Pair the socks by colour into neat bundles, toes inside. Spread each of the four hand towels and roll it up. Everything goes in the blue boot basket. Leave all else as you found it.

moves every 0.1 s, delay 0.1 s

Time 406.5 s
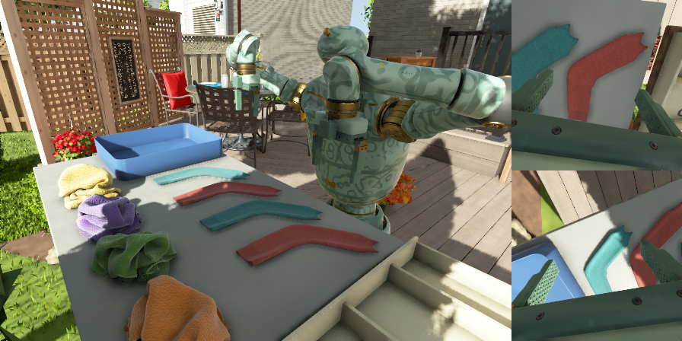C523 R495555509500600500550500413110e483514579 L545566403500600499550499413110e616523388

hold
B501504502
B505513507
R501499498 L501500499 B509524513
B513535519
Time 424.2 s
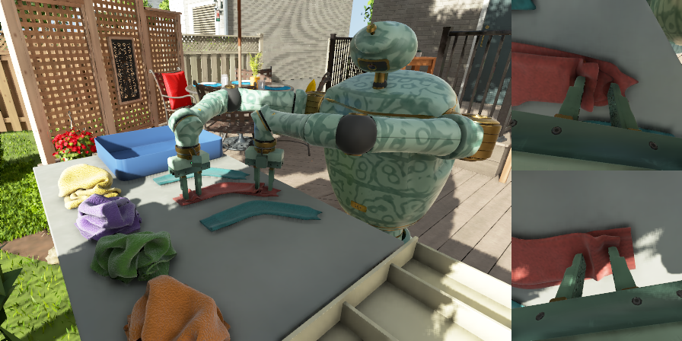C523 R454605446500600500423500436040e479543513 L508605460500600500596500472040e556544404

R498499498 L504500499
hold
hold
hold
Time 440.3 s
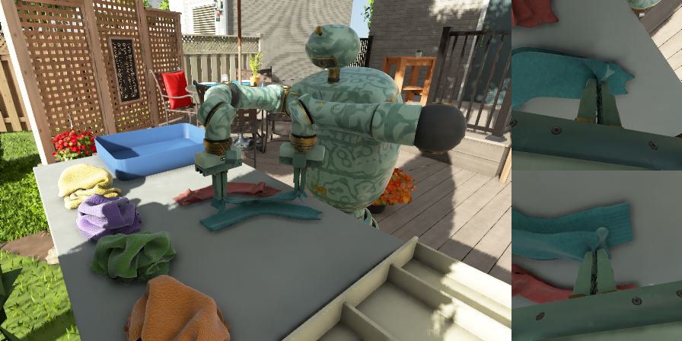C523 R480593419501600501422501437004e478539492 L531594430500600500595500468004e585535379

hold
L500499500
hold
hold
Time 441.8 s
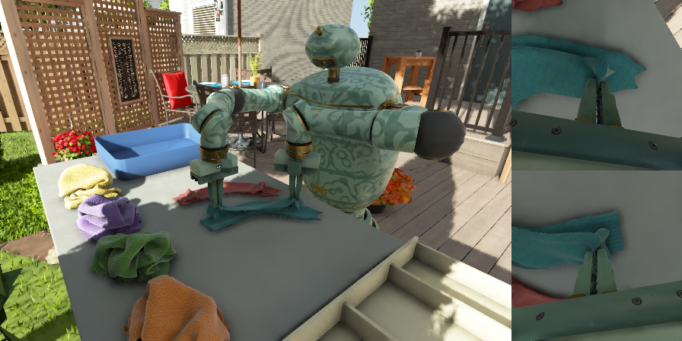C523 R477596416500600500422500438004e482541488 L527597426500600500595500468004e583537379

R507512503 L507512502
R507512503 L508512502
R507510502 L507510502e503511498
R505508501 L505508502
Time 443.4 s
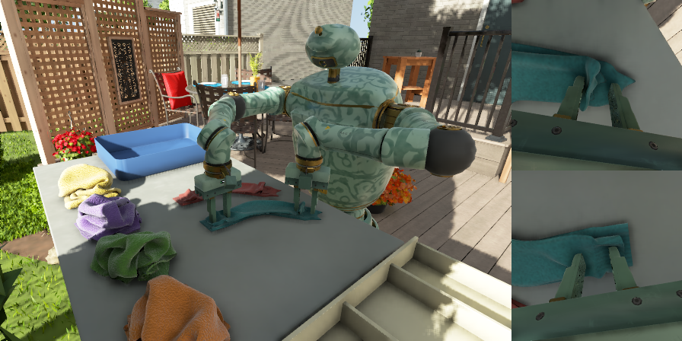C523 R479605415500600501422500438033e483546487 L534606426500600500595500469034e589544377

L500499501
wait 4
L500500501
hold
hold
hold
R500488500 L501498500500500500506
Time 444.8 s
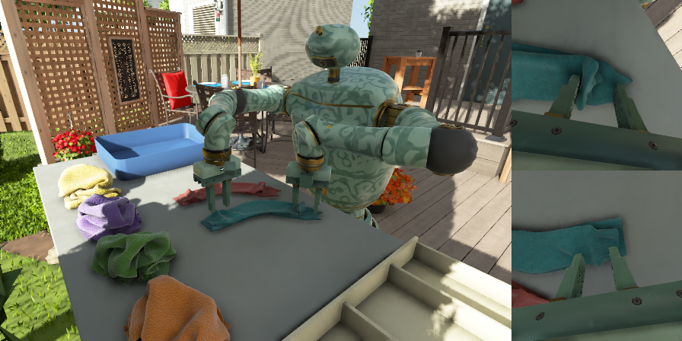C523 R479593415500600500422500437033e483539488 L535605426500600500595500469046e589543377

R488480529499505500500e470488529 L501500501
R486483536499506499500e467492535 L500501501
R486484537500506499500
R486483536501506500500 L501501500
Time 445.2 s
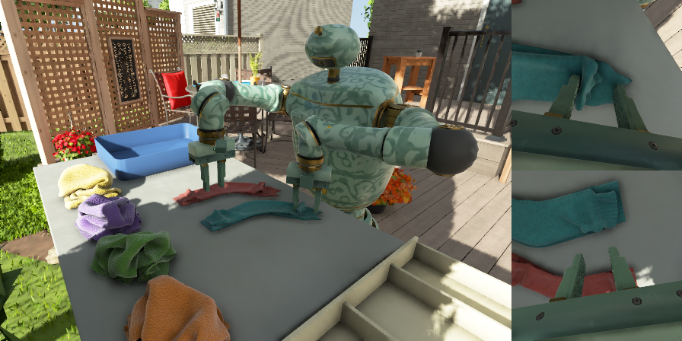C523 R473586429500600499417499444033e470534502 L535606426500600500595500469046e589544377

R486482536501506500500 L501501501
R486483536500506499500 L500501501
R486484537500505499503 L500501500
R486488538501505500500
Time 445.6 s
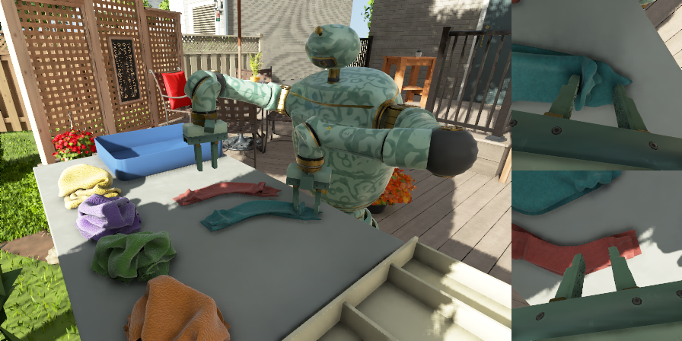C523 R467578445500600499413499451036e462530518 L535606426500600500595500469046e589544377

R487492539501505500500
R487495539500505500500
R486495540500505499504
R486495540501505499500
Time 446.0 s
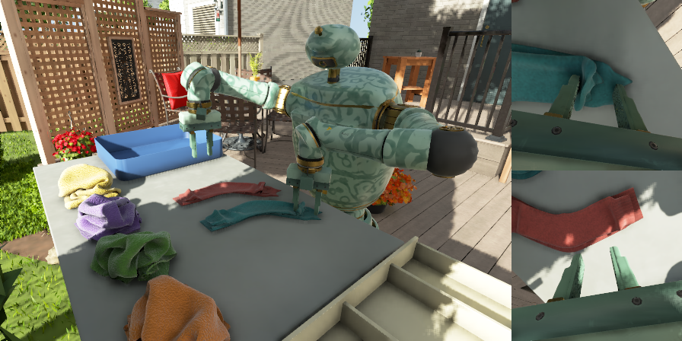C523 R461576462500600499409499458040e458529535 L535606426500600500595500469046e590544377

R487495540501504500503
R487495539501504500500
R487495539501505500500
R487495540501505500500
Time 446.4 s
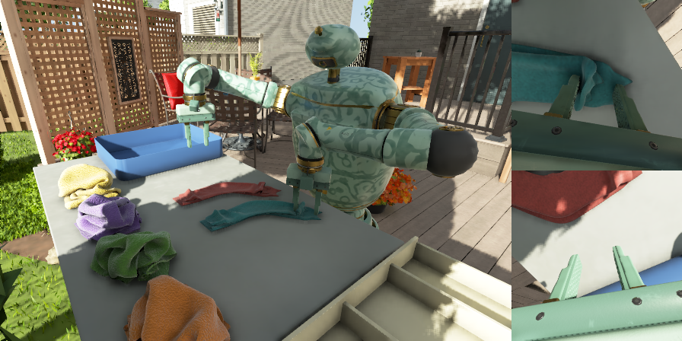C523 R455573479500600499407500464043e457528551 L535606426500600500595500469046e590544377

R488496537500504500500
R493497523
R498499508501501500503
hold
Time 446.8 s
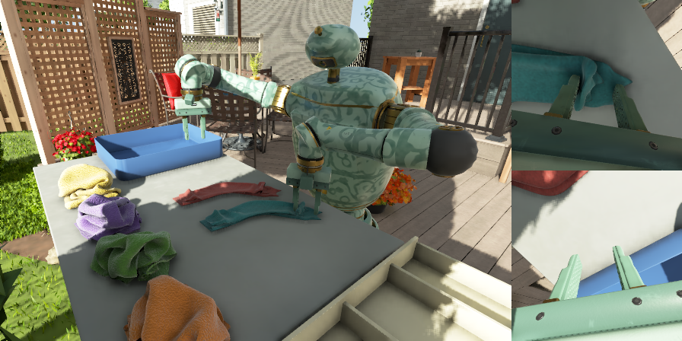C523 R451572489500600499405499468045e457529561 L535606426500600500595500469046e589544377

hold
hold
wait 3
L500501501
L500502501
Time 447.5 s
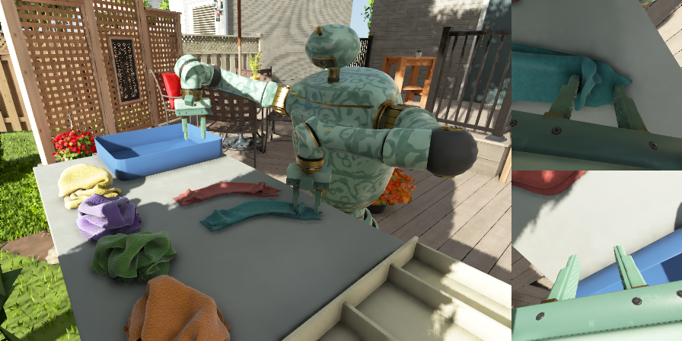C523 R451573489500600500405500468046e457529561 L535606426500600500595500469046e589544377

L501502500
L501502500
hold
L500501500500500500495
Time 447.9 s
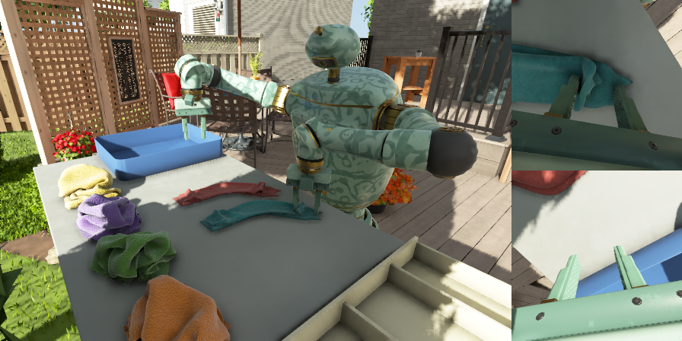C523 R451572489500600500405500468046e457529561 L535607426500600500595500469045e589545377

L500501501
L499502501500500499494
L498502501
L498501501500500500495
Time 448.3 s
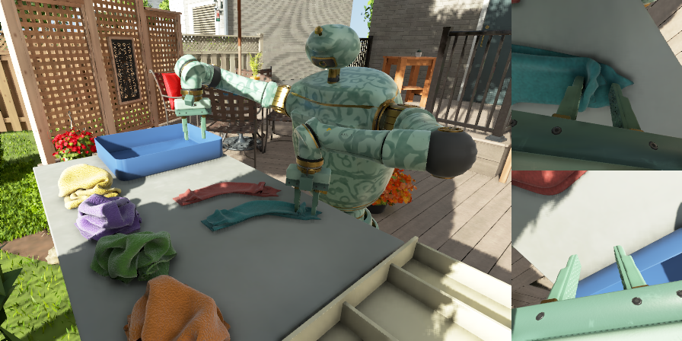C523 R451572489500600500405500468046e457529561 L535607426500600500595500469034e589545377

L498502501
L498502501499500500495
L498501501
L498501501500500499495
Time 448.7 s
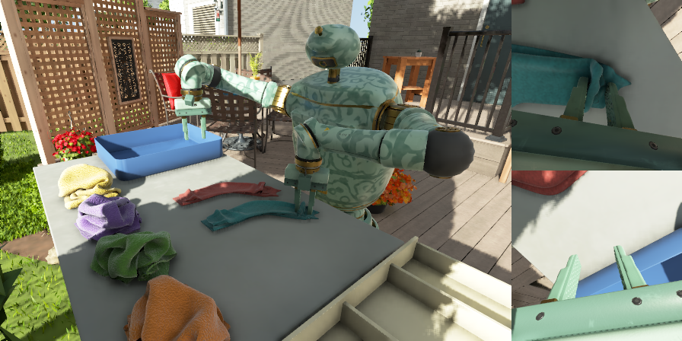C523 R451572489500600500405500468046e457529561 L533607427499600500595501469024e587544377

L498502501
L498502501500500500495
L498502502
L498501502500500499496
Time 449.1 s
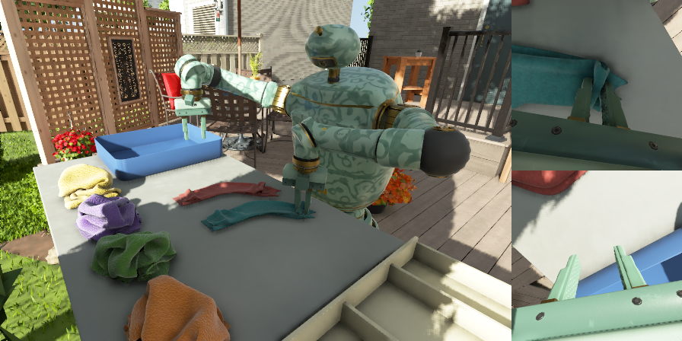C523 R451572489500600500405500468046e457529561 L532607427499600500595501469014e586544377

L497502501
L498502501500500500495
L499501501500500500495
L499502501
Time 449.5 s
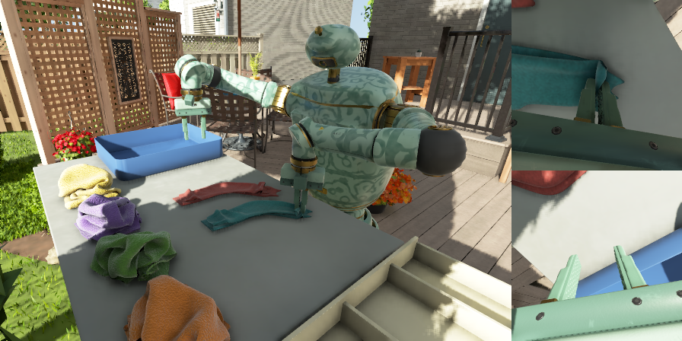C523 R451572489500600500405500468046e457529561 L531607428500600500595500469006e585544378

hold
hold
hold
L499496501500500499500
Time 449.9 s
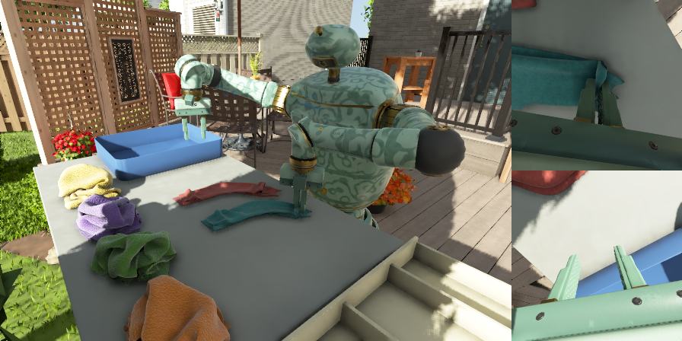C523 R451572489500600500405500468046e457529561 L531607428500600500595500469006e585544378

L499492501500500497500
L499491501499500497500
L498490502499500496500
L496488502498500494500
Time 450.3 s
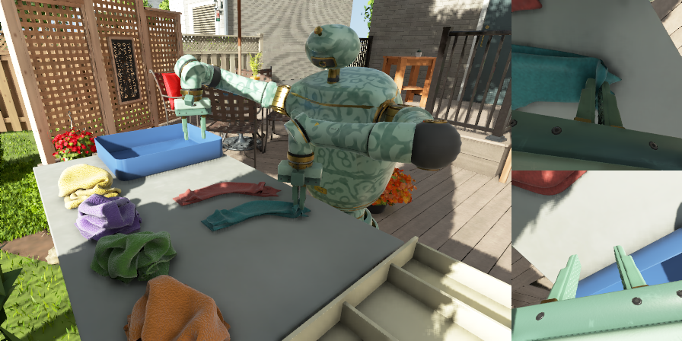C523 R451572489500600500405500468046e457529561 L530603428505600499595495469006e582540379

L493487502497500492500
L492487503497500490500
L492488503497500490500
L490491504497501491500
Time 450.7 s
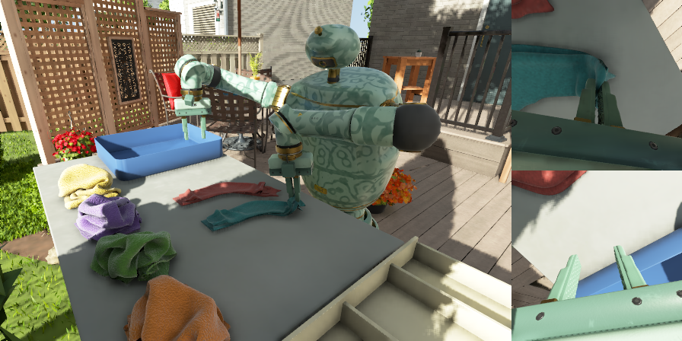C523 R451572489500600500405500468046e457529561 L527598429519598494593480469006e572533385

L487494505497501491500
L486496505497500490500
L485497505497500491500
L486500504497500493500
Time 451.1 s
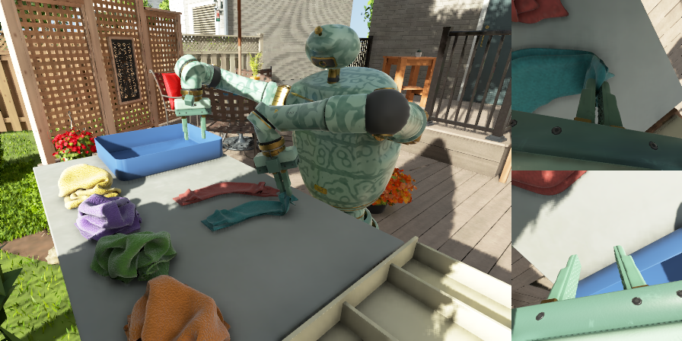C523 R451573489500600500405500468046e457529560 L521596431533594490589466470006e560529394

L487503504497500494500
L487505505498500495500
L488506505498500495500
L491507503499500497500
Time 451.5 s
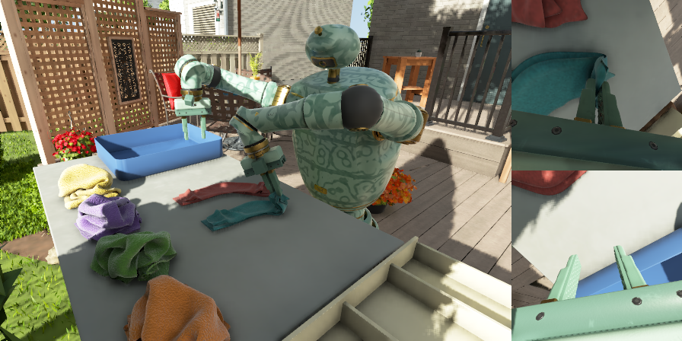C523 R451573489500600500405500468046e457529560 L515598433541590487586457471006e552529401

L494508502500500499500
L495508502500500499500e494511503
L496508502499500499500
L498505501
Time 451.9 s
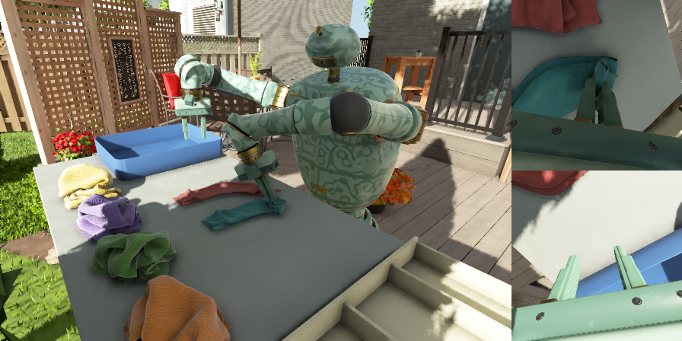C523 R451572489500600500405500468046e458529561 L512602434543589486585455472006e548533403

hold
hold
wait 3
L500499499
hold
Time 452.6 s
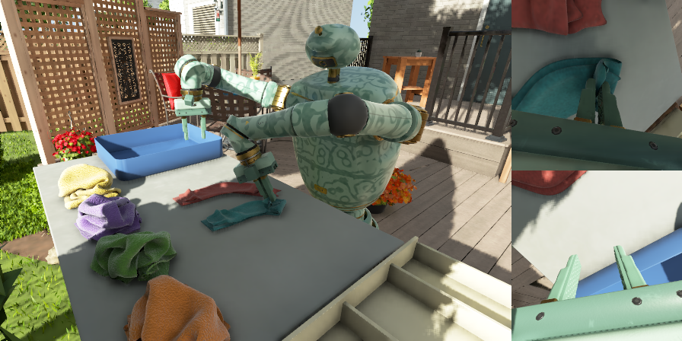C523 R451573489500600500405500468046e458529561 L512602434543589486585455472006e548533403

hold
hold
L499500501500500500510
L497500502500500500514
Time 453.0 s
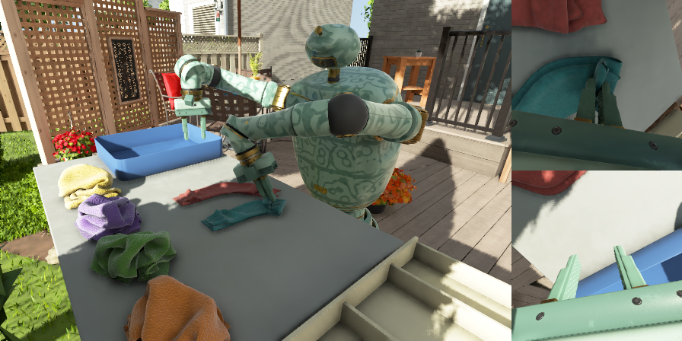C523 R451573489500600500405500468046e458529561 L512602434543589486585455472016e548534404

L496499502
L496499502500500499510
L496499502
L496499502500500501503
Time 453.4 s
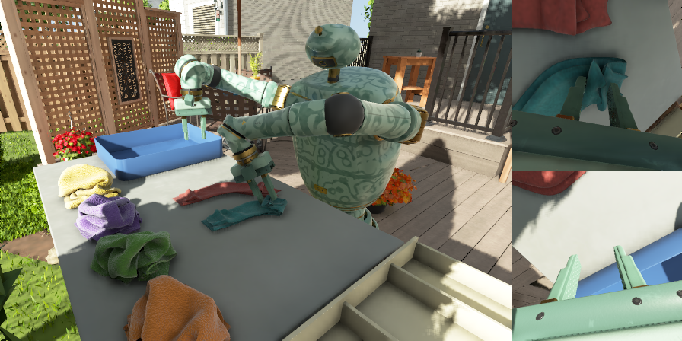C523 R451573489500600500405500468046e458529561 L510602435544589486584454472030e546534406

L497493502501500503500
L497486502502500504500
L497482502502500505500
L498483501502500506507
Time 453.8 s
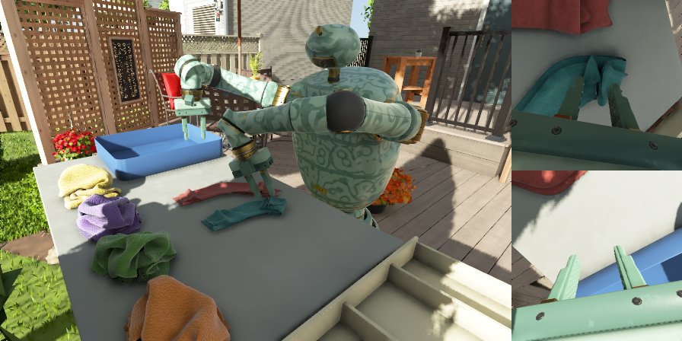C523 R451573489500600500405500468046e458529561 L508597436539591488587460471033e548531405

L503488499502500509500
L508493498503500511505
L510495497504500512500
L509495498504500512505
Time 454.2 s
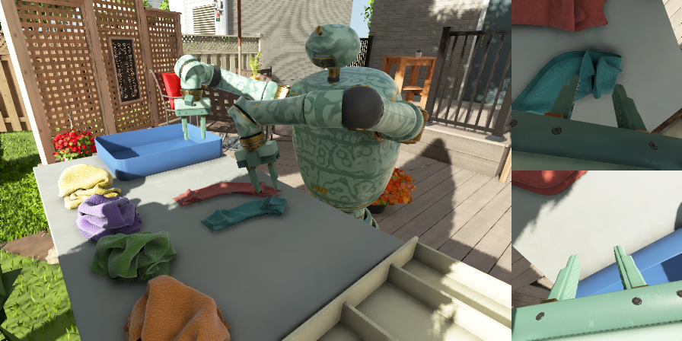C523 R451573489500600500405500468046e458529561 L510593435524597492592475469045e557529396

L509495498504500512500
L509495498504500511500
L506497499502500507500e514508488
Le505505495
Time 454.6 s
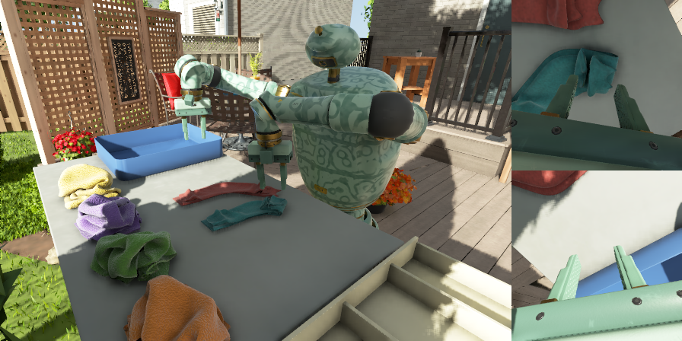C523 R451572489500600500405500468046e457529561 L513592434508600497594491468050e566531389

hold
hold
L506502497503500506500
L512505495505500513497
